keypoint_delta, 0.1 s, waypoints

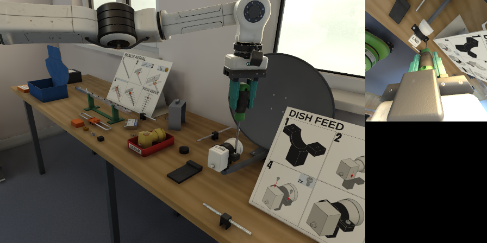R 159 231 667, 0 100 -1, 98 0 20, 33. Base. Camera 526, 1 39 92, 100 -2 0

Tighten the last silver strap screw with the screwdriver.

R500504500531501514467501488
